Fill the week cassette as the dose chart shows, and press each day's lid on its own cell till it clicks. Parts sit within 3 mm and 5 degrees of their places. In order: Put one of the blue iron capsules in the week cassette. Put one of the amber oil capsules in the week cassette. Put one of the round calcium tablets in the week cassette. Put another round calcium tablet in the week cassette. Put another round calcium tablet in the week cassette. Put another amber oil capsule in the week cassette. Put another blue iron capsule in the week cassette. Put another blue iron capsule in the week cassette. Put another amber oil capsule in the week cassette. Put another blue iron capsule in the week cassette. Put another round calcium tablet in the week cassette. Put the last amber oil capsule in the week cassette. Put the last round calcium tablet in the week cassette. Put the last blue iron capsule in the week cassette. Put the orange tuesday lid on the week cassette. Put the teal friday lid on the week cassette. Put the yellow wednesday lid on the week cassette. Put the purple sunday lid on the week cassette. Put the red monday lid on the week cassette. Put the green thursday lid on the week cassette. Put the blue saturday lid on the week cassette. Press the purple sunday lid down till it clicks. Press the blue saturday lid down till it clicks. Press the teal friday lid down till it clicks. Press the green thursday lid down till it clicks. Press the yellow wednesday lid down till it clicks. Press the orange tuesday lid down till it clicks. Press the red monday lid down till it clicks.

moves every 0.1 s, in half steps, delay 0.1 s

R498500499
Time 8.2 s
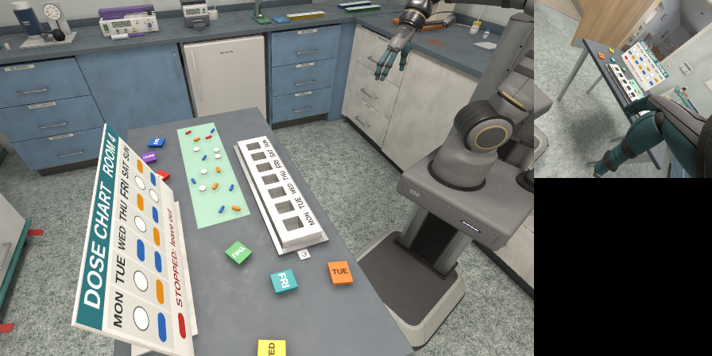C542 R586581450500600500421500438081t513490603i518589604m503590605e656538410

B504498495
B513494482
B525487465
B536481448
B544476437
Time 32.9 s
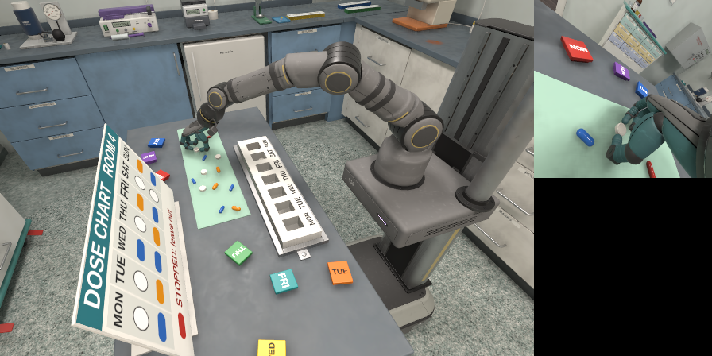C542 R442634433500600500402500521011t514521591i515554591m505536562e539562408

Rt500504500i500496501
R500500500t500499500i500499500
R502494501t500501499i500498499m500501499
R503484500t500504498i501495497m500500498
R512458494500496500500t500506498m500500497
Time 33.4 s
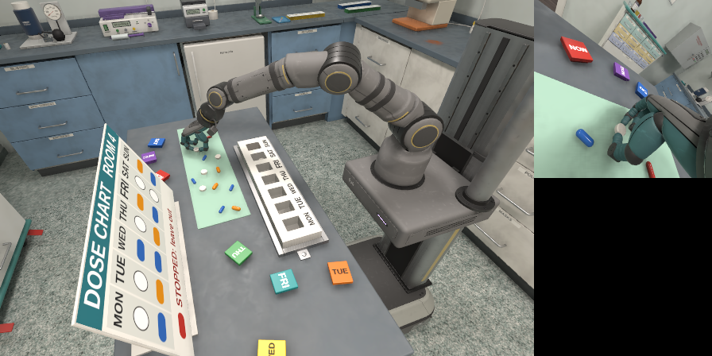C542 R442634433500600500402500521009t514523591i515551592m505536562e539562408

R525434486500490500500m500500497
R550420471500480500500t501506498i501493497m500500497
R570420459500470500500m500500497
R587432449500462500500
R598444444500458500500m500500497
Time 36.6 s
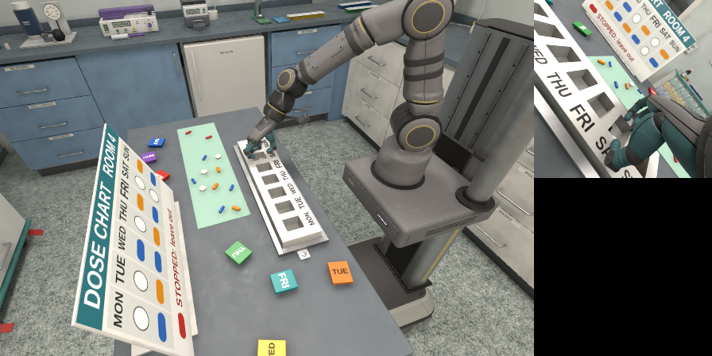C542 R493626414500600500412500453023t513514590i513564591m505536559e578536413

R464452506500496500500
R432442516498492499500
R402450524500486500500
R382474532500482500500e395540510
R373502535500480500500
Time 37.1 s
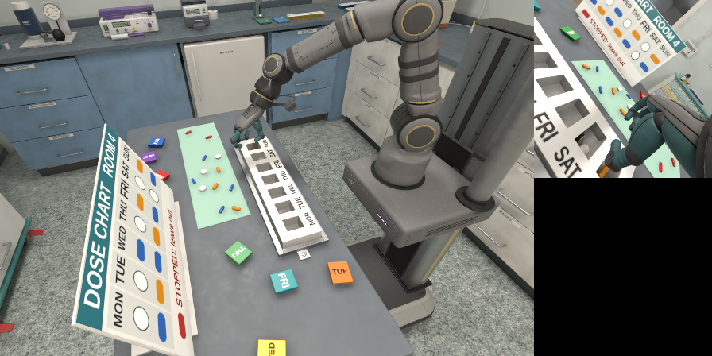C542 R483617417500600500414500449024t513514590i513564591m505536562e574537413

R379526533500480500500
R394538528499484502500
R423540522499488502500
R455532512
R479522505
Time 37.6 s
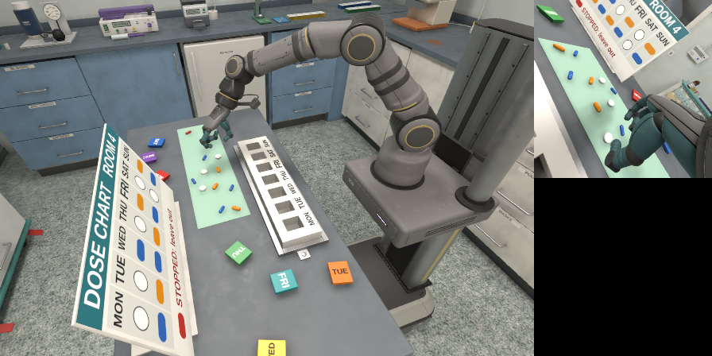C542 R461622423501600500421501439024t513514590i513564591m505536562e551549417

R494510501
hold
hold
hold
R499522502t501504500i501495500
R498544503
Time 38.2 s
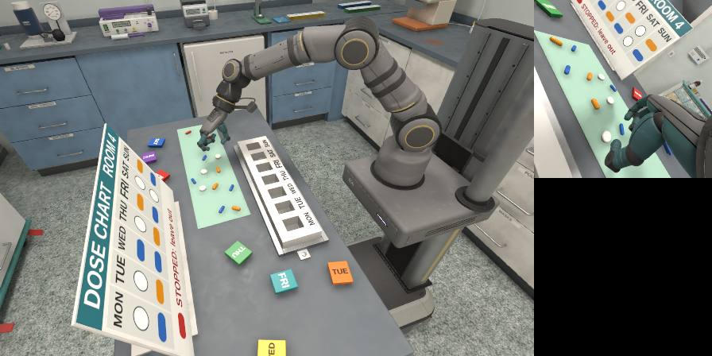C542 R460624423500600500421500439024t513514590i513564591m505536562e549552418

R498556503t501504500
R498550503i500495500
R499538502t500502500
R502526501t500502500i500496500
Rt500503500i500496500
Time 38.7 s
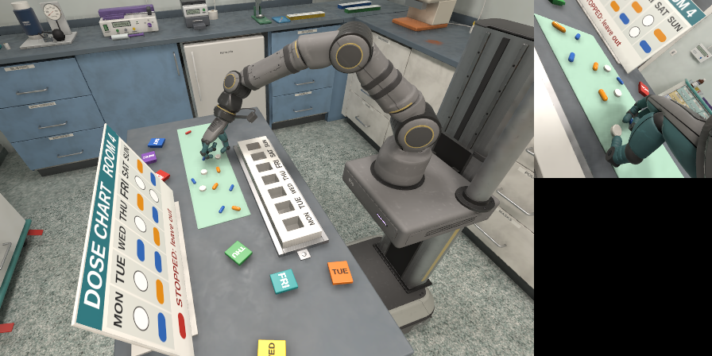C542 R460632423500600500421500439015t514519590i514557591m505536562e546554419

R500506500t501504500i501496500
Rt501504500i501496500
Rt501504500i501496500
Ri500496501
R500500500t500499500i499500500
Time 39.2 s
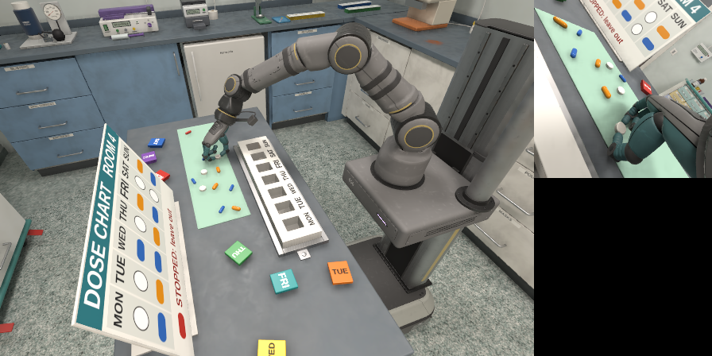C542 R460634423500600500421500439008t515523590i515552591m505536562e546555419

R500494500t500501499i500498499
R501482498t500504498i501497498m500500498
R506452487502498501500t500506498i501495498m500500497
R515426472502494501500
R531418441500486500500t501505498i501494498m500500497
